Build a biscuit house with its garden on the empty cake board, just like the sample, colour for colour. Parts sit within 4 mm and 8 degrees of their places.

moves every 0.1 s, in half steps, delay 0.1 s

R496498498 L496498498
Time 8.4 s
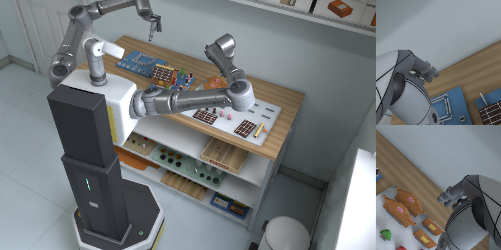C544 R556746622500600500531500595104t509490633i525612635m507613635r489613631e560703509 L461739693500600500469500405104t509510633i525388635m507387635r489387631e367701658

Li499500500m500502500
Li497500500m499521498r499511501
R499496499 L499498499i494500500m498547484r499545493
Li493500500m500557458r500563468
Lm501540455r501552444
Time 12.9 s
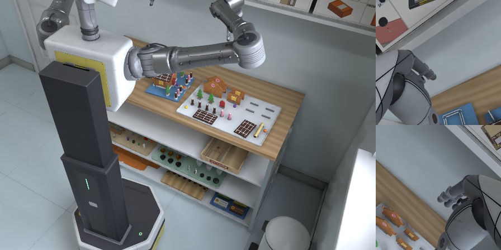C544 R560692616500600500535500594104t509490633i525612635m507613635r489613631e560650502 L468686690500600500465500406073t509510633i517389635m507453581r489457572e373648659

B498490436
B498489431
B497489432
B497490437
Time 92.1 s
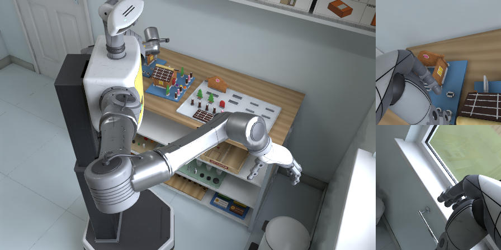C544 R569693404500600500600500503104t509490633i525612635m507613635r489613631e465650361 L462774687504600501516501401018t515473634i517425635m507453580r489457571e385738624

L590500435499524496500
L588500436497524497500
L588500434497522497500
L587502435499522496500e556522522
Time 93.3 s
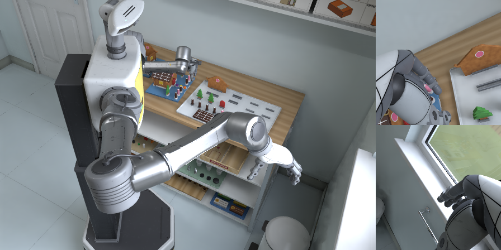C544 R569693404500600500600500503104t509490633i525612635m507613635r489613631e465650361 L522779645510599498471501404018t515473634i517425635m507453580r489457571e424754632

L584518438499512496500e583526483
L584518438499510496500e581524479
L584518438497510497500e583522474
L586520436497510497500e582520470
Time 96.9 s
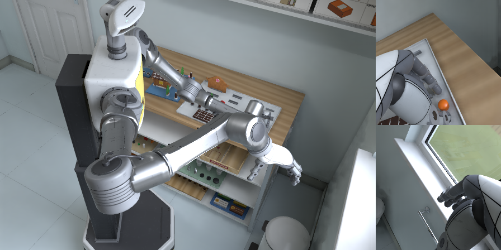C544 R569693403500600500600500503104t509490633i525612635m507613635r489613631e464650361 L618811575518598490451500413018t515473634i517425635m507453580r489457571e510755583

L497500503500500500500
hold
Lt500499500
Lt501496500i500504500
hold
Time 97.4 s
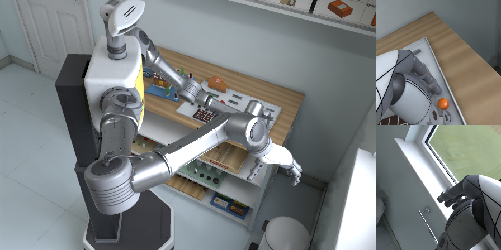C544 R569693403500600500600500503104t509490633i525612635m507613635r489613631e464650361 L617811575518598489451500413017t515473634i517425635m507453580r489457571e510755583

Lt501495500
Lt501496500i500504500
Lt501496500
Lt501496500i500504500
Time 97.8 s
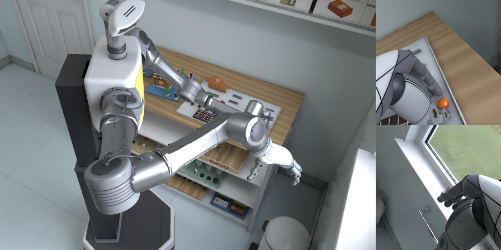C544 R569693403500600500600500503104t509490633i525612635m507613635r489613631e464650361 L617811575518598489451500413011t515469634i517430635m507453580r489457571e510755583

Lt501496500i500504500
Lt501496500i500504500
Lt501496500i500504500
L499498501t500499500i500501500
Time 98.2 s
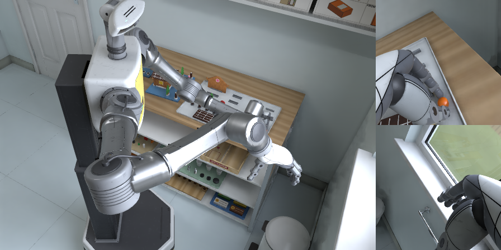C544 R569693403500600500600500503104t509490633i525612635m507613635r489613631e464650361 L617811575518598489451500413006t516466634i517434635m507453580r489457571e510755583

L499488501t501494498i501505498m500500499r500500499
L499476501t501490497i502509497m500500497r500500497
L499466501t501492498i501507498m500500496
L499464501t500496499i500504499r500500497e507492510
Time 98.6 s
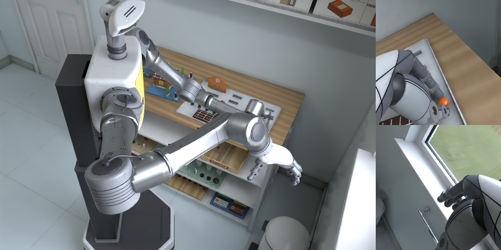C544 R569693403500600500600500503104t509490633i525612635m507613635r489613631e464650361 L618809575518598489451500413004t516464634i517435635m507453579r489457570e510755584

L497476503t500496499m500500497r500500497
L499490501t500496499m500500497r500500497
L499498501t500496499m500500497r500499498
hold
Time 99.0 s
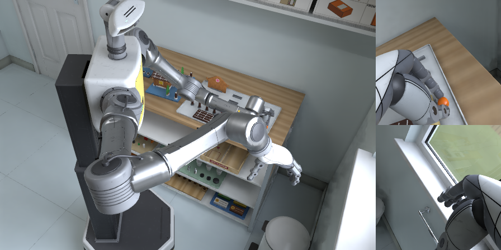C544 R569693403500600500600500503104t509490633i525612635m507613635r489613631e464650361 L618804575518598490451500413004t516464634i517435635m507453575r489457566e510755586

L493496504
L477482516500498500500
L455468531500494500500
L431468549500488500500t500495499r500499499
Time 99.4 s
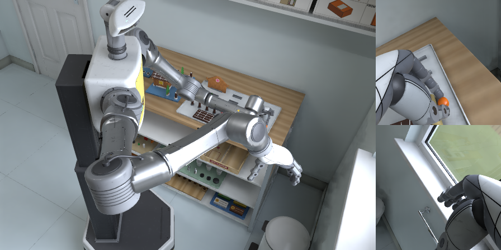C544 R570693403500600500600500503104t509490633i525612635m507613635r489613631e464650361 L616803577518598490451500413004t516464634i517435635m507453573r489456565e509756587

L413474559500486500500t500494498i501506498m500499499
L406476563500486500500t500493498i501507498m500499498r500499498e432528550
L407478562499486501500t500492497i501508497m500500497r500499497e433522549
L409480564500486503500t500490497i501509497m500500497e434520543
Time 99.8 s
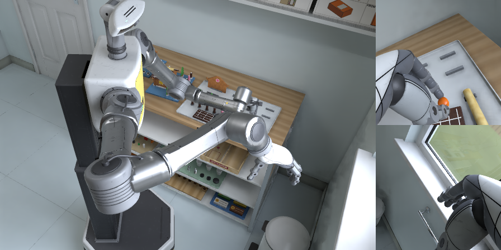C544 R569693403500600500600500503104t509490633i525612635m507613635r489613631e464650361 L599797588520598491460500408004t516464634i517435635m507452572r489455564e495762597

L407480565501486501500t501489497i502510497m500499497e432518539
L406480563501484501500t500489497r500500499e430514536
L405480565500484503500t500490497e431510535
L406480566500486503500t500490497e430508533
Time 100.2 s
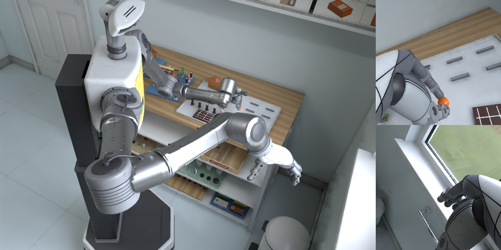C544 R569693403500600500600500503104t509490633i525612635m507613635r489613631e464650361 L579792601521598493470500405004t516464634i517436635m507451568r489454561e479766606

L406480563499486501500t500490497e428506532
L406480563500484500500t500490497e427502530
L406480563501484501500t500490497e427498527
L407480565501486501500t500490497e427496527
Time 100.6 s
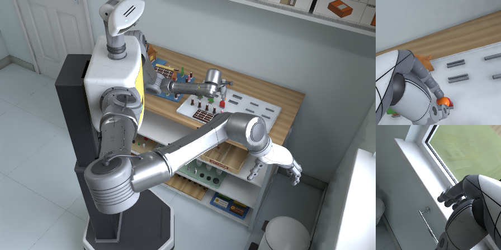C544 R569693403500600500600500503104t509490633i525612635m507613635r489613631e464650361 L559788615521598495480499402004t516464634i518436635m507451568r489454561e462768614

L407480565501486501500t500490497e426494526
L406480563500484503500t500490497e424490522
L406478563500484503500t500490497e424486519
L406478563501486501500t500490497e420484517
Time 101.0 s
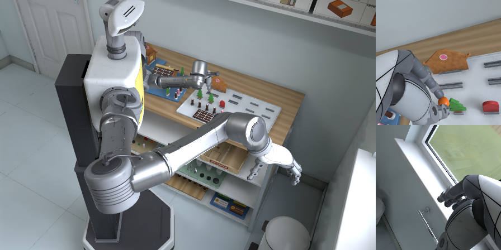C544 R569693403500600500600500503104t509490633i525612635m507613635r489613631e465650361 L539784629521598497491499400004t516464634i518436635m507451568r489454561e445766619

L406480563501486501500t500490497e420482514
L406480563500484500500t500490497e420480512
L406480563500484500500t500490497e420478509
L407480562501486501500t500490497e422474505
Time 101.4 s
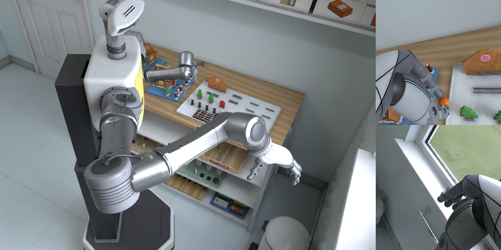C544 R569693403500600500600500503104t509490633i525612635m507613635r489613631e465650361 L519779642521598500502499400004t516464634i518436635m507451568r489454561e426762622

L407480562501486501500t500490497e424472500
L406480563501484501500t500490497e424472495
L406482563501484501500t500490497e425470491
L407488562501486501500t501490497e427470486
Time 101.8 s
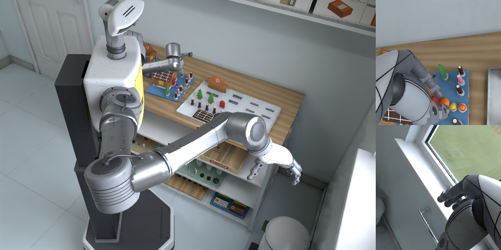C544 R569693404500600500600500503104t509490633i525612635m507613635r489613631e465650361 L499775656521598502513499401004t516464634i518436635m507451568r489454561e409757622

L406494563501486501500t501490497e428470482
L406496563501484501500t501490497e434472479
L406498563501484499500t501490497e439472475
L407500562501486499500e443472474
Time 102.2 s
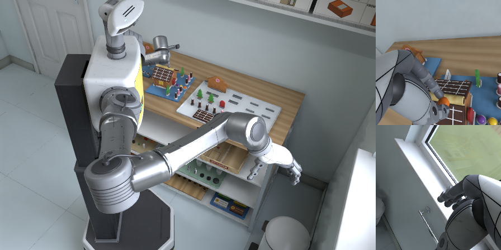C544 R569693404500600500600500503104t509490633i525612635m507613635r489613631e465650361 L478773670520598504523499403004t516464634i518436635m507451568r489454561e393750618

L405502562501486501500e448472477
L406510561501484501500e456476476
L409524561503486500500e463482472
L415540558503486500500e473490471
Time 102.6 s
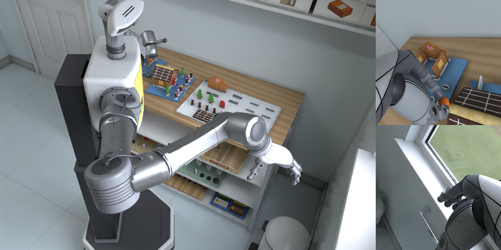C544 R569693404500600500600500503104t509490633i525612635m507613635r489613631e465650361 L458774683520598506534499406004t516464634i518436635m507451568r489454561e382744613

L418554555501486501500
L420560553501488501500
L422562551501488499500
L420562553501486499500
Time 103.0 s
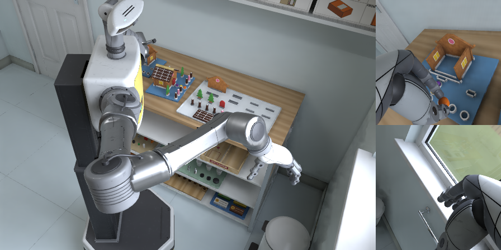C544 R569693404500600500600500503104t509490633i525612635m507613635r489613631e465650361 L440784696519598508542499409004t516464634i518436635m507451568r489454561e377742608

L423562550501488501500e502506496
L436562543501490501500e506508500
L451560532503492500500e513514499
L471546519503494500500
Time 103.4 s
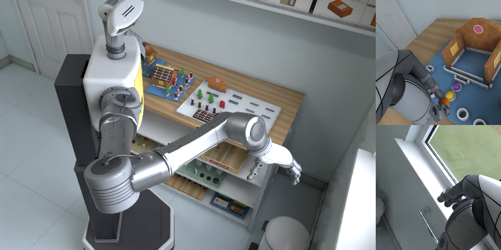C544 R569693404500600500600500503104t509490633i525612635m507613635r489613631e465650361 L424798707518598509550499414004t516463634i518436635m507451568r489454561e377743607

L488532508
L497516503
Lt501494499i501507498
Lt500497500i500504499m500501501r500500501
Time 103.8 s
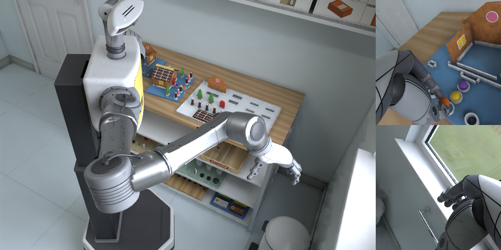C544 R569693404500600500600500503104t509490633i525612635m507613635r489613631e465650361 L420805710518598511552500415004t516463634i518436635m507451568r489454561e379746606

Lm500501502r500501502
Lt501496499m500501503
Lr500501502
L501500499t501494499i501506499
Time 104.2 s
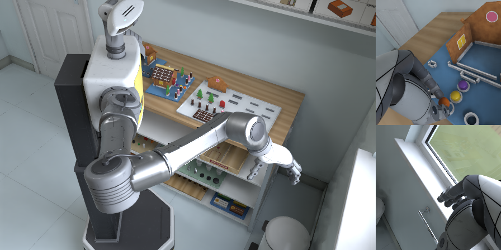C544 R569693404500600500600500503104t509490633i525612635m507613635r489613631e465650361 L420805710518598511552500415004t516465635i517435635m507452570r489455562e379746606

hold
hold
hold
hold
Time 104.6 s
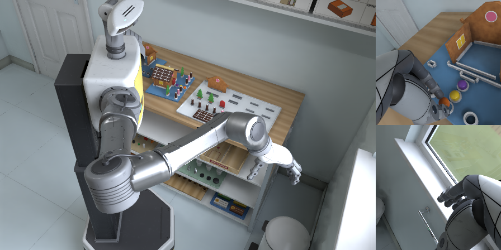C544 R569693404500600500600500503104t509490633i525612635m507613635r489613631e465650361 L420805709518598511552500415004t516464635i517436636m507452571r489455563e379746606

L497512500
L497524500
L497522500
L497514500
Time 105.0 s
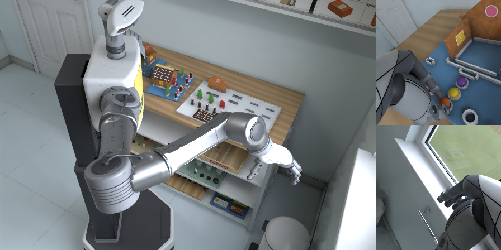C544 R569693404500600500600500503104t509490633i525612635m507613635r489613631e465650361 L420808709518598511552500415004t516464635i517436636m507452571r489455563e380747606

L497508500
hold
Lt501493498i500506498
Lt502492497i501508497
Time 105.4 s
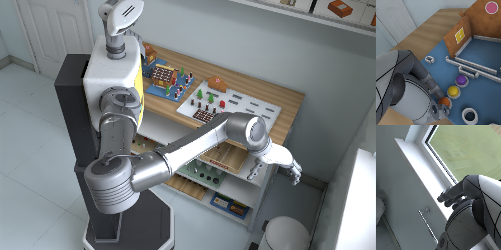C544 R569693403500600500600500503104t509490633i525612635m507613635r489613631e465650361 L420809709518598511552500415004t516464635i517436636m507452571r489455563e381748605

Lt501494498i501506498m500500499r500499499
Lt500498500i500502500m500500499r500500499
L500500500t500500501i500499500m500500501r500501500
Lt500501500i500499500m500500501r500501501
Lt500501500i500499500
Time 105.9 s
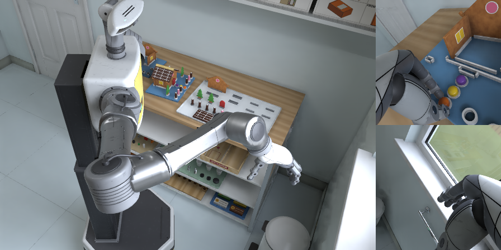C544 R569693403500600500600500503104t509490633i525612635m507613635r489613631e465650361 L420809709518598511552500415005t516465635i517434636m507452571r489455563e381748605

Lt500502500i500499500
L499500501t500504500i500497500
Lt499508500i500494500m500500502r500500502
Lt498511499i499492500m499501505r500501505
Lm499501505r500501506
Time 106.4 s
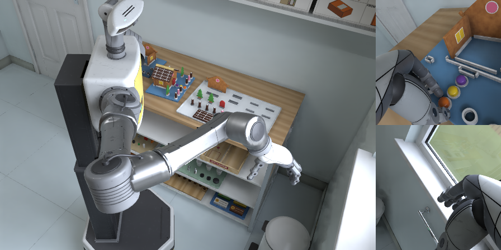C544 R569693404500600500600500503104t509490633i525612635m507613635r489613631e465650361 L420809709518598511552500415013t515470635i517430636m507452573r489456565e381748605

Lt500502500m500500505
Lt500498500r500500503
Lm500500502
L499496499m499500502
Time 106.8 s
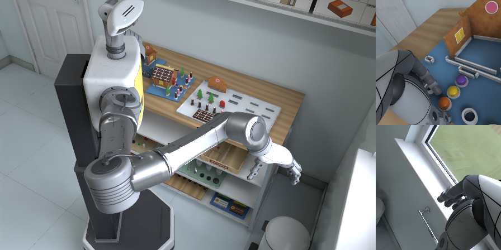C544 R569693404500600500600500503104t509490633i525612635m507613635r489613631e465650361 L420809709518598511552500415019t514474634i516425636m507453579r489457571e381748605

L499478499
L501456499m500500501
L517432489500504500500e476472509
L537418479500508503500e476468512
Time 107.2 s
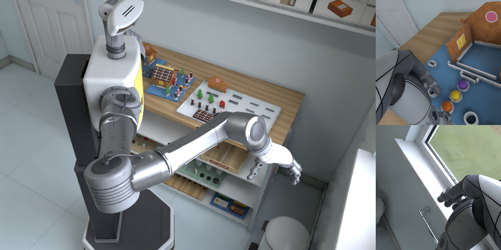C544 R569693404500600500600500503104t509490633i525612635m507613635r489613631e465650361 L421803709518598511552500415018t515474634i516425636m507453580r489457571e380746606

L558422465498512504500e484474512
L574432456497516503500e494484514
L581440452497518503500e499488517
L582442450497518503500e503488524
